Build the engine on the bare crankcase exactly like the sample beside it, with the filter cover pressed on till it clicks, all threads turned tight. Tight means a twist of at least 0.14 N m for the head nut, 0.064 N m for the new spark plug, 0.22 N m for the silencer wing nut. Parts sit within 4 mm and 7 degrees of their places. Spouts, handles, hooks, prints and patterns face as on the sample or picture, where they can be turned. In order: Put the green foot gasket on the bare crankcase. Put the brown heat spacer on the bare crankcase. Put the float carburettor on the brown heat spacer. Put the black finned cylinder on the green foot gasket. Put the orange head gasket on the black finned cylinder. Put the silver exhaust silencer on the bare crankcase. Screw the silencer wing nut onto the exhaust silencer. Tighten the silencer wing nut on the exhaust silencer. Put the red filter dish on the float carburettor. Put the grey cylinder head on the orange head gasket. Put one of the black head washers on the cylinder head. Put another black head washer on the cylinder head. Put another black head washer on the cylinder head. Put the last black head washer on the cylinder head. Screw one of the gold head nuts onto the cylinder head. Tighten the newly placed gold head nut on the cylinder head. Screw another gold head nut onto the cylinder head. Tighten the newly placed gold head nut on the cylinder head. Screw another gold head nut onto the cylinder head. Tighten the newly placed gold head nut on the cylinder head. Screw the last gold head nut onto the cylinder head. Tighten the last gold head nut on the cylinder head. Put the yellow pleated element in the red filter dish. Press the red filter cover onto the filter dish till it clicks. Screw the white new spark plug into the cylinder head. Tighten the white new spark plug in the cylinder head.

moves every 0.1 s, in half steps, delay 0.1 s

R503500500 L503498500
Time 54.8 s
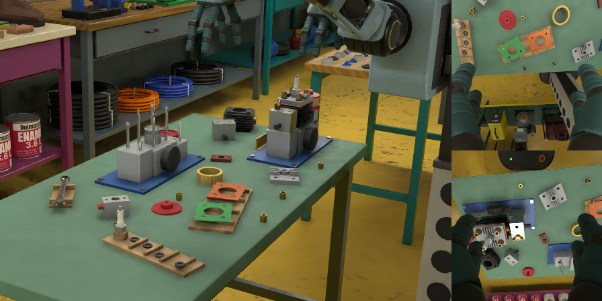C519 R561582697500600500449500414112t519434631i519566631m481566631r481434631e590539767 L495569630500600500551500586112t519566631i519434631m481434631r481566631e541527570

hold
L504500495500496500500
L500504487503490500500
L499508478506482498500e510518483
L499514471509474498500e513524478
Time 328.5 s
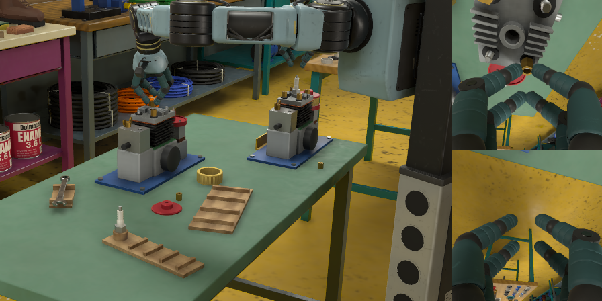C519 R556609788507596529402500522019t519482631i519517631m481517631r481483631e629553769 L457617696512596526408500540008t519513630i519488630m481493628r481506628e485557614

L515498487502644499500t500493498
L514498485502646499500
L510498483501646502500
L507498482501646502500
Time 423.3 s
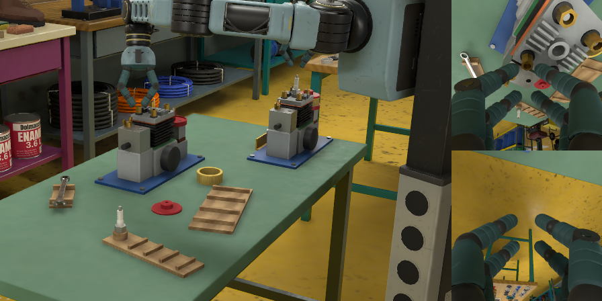C519 R556609788507596529402500522019t519482631i519517631m481517631r481483631e629553769 L450615675507596472598500522017t519516631i519483631m481486630r481514630e485554625

L516498511500356500500
L512500513500354500500
Re497500500 L509498516500354500500e499502468
L506498515500354500500
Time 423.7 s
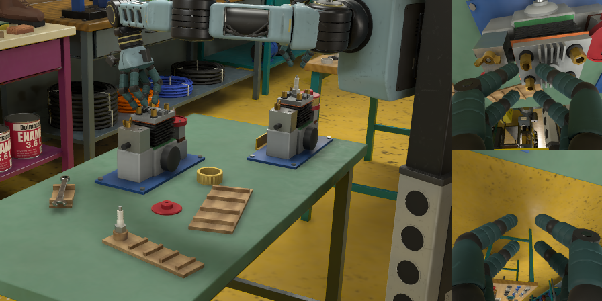C519 R556609788507596529402500522019t519482631i519517631m481517631r481483631e629552769 L453615678527596489539500592018t519517631i519483631m481483631r481517631e485556622

L502498516500356500500m500499500
L498498514500356500500
L493498515500354500500
L492498513502354499500
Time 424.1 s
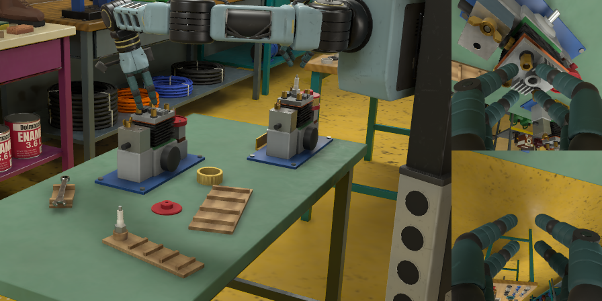C519 R556609788507596529403500522019t519482631i519517631m481517631r481483631e629552769 L453616681527596509468500595018t519517631i519483631m481483631r481517631e485556614

L490498510502354499500
L486504505502354499500e510492450
L487508502502362499500
L491508502502402499500
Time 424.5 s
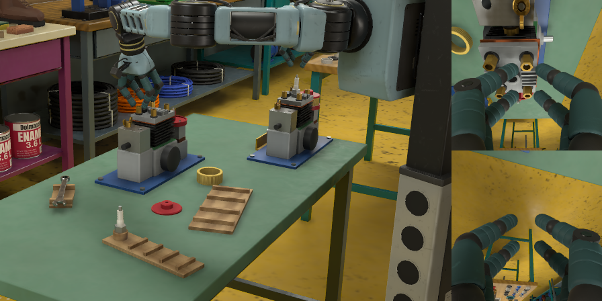C519 R556609788507596529402500522019t519482631i519517631m481517631r481483631e629552769 L450616683508596528404500528018t519517631i519483631m481483631r481517631e487555602

hold
hold
L502498499500494500500
hold
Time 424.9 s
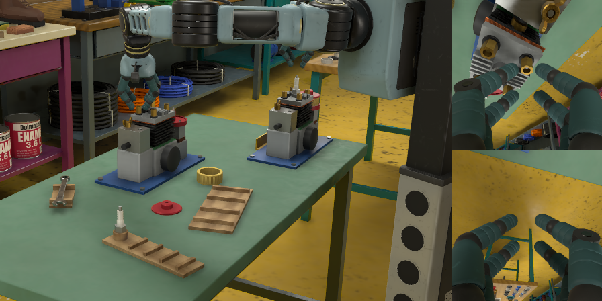C519 R556609788507596529403500522019t519482631i519517631m481517631r481483631e629552769 L449617683499596529400500497018t519517631i519483631m481483631r481517631e487555601

hold
hold
L503498500500502500500t500496500i500505500m500504500r500496500
L503500500500504500500
